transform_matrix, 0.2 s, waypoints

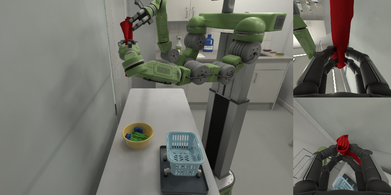R 591 -71 758, 83 41 -37, 21 -85 -48, 3, tips 17 -8 147, 18 11 146, -18 4 147, -18 -5 147. L 640 -25 671, -21 -97 14, 98 -21 1, 0, tips 18 5 148, 18 -10 148, -18 -10 147, -18 7 148. Base. Camera 904 804 821, -36 -82 -45, -91 41 -2
right matrix: 0.511 0.209 0.834 0.591 -0.328 -0.850 0.414 -0.071 0.795 -0.484 -0.366 0.758; gripper: 0.003; thumb: 0.017 -0.008 0.147; index: 0.018 0.011 0.146; middle: -0.018 0.004 0.147; ring: -0.018 -0.005 0.147
left matrix: -0.018 0.977 -0.211 0.640 -0.142 -0.211 -0.967 -0.025 -0.990 0.013 0.143 0.671; gripper: 0.000; thumb: 0.018 0.005 0.148; index: 0.018 -0.010 0.148; middle: -0.018 -0.010 0.147; ring: -0.018 0.007 0.148
base: 0.000 0.000 0.000

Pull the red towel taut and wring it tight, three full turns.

right matrix: 0.487 0.214 0.847 0.585 -0.335 -0.850 0.407 -0.075 0.807 -0.482 -0.342 0.768; gripper: 0.000; thumb: 0.018 0.029 0.119; index: 0.018 -0.038 0.106; middle: -0.018 -0.044 0.101; ring: -0.018 0.044 0.101
left matrix: -0.028 0.979 -0.202 0.644 -0.139 -0.204 -0.969 -0.020 -0.990 0.001 0.142 0.662; thumb: 0.018 -0.035 0.116; index: 0.018 0.043 0.101; middle: -0.018 0.040 0.104; ring: -0.018 -0.045 0.099
